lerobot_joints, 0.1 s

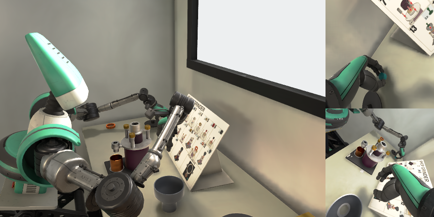R joints 100 63 -54 103 120 -93 -43, 481 -209 201, 0 0 -100, 0 100 0, 30, tips 15 24 124, 24 69 125, 6 70 125, -10 40 66, -22 39 59. L joints 71 50 -39 92 53 -74 7, 668 292 46, 5 14 -99, -95 30 0, 16, tips 15 -30 124, 24 -62 125, 6 -60 125, -10 -42 56, -22 -42 51. Torso joints 109. Base. Camera 172 -972 651, 34 87 -35, 93 -37 -2
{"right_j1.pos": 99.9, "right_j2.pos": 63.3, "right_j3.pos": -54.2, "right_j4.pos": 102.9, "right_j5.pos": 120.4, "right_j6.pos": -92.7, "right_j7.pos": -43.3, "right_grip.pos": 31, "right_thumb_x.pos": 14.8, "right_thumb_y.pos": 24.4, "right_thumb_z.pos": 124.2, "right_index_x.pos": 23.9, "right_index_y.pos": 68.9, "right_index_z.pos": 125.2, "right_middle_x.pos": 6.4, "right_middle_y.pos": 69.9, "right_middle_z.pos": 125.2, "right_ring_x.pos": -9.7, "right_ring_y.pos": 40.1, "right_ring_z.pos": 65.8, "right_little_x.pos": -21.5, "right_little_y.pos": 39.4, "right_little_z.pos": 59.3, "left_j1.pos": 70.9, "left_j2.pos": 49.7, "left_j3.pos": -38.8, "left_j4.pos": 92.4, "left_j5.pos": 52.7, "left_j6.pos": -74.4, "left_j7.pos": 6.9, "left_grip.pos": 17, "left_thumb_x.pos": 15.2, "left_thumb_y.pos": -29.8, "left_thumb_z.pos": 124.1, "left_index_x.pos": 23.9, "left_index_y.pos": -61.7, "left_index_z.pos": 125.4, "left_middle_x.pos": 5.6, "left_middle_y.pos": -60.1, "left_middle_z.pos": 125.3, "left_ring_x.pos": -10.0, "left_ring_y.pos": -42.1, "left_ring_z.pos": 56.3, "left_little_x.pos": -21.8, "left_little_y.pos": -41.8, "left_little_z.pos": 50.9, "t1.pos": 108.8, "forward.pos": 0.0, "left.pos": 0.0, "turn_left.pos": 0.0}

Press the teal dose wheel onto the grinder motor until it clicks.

{"right_j1.pos": 99.9, "right_j2.pos": 63.4, "right_j3.pos": -54.3, "right_j4.pos": 103.0, "right_j5.pos": 120.4, "right_j6.pos": -92.7, "right_j7.pos": -43.3, "right_grip.pos": 31, "right_thumb_x.pos": 15.0, "right_thumb_y.pos": 24.5, "right_thumb_z.pos": 124.2, "right_index_x.pos": 23.5, "right_index_y.pos": 68.6, "right_index_z.pos": 125.2, "right_middle_x.pos": 6.2, "right_middle_y.pos": 69.4, "right_middle_z.pos": 125.1, "right_ring_x.pos": -9.7, "right_ring_y.pos": 40.1, "right_ring_z.pos": 65.9, "right_little_x.pos": -21.3, "right_little_y.pos": 39.4, "right_little_z.pos": 59.3, "left_j1.pos": 65.5, "left_j2.pos": 54.9, "left_j3.pos": -37.0, "left_j4.pos": 106.9, "left_j5.pos": 52.7, "left_j6.pos": -77.8, "left_j7.pos": 15.9, "left_grip.pos": 2, "left_thumb_x.pos": 16.0, "left_thumb_y.pos": -43.1, "left_thumb_z.pos": 120.3, "left_index_x.pos": 22.7, "left_index_y.pos": -54.7, "left_index_z.pos": 123.4, "left_middle_x.pos": 5.4, "left_middle_y.pos": -53.3, "left_middle_z.pos": 122.5, "left_ring_x.pos": -10.2, "left_ring_y.pos": -42.7, "left_ring_z.pos": 55.7, "left_little_x.pos": -21.5, "left_little_y.pos": -42.0, "left_little_z.pos": 50.6, "t1.pos": 108.8, "forward.pos": 0.2, "left.pos": -0.1, "turn_left.pos": 0.0}
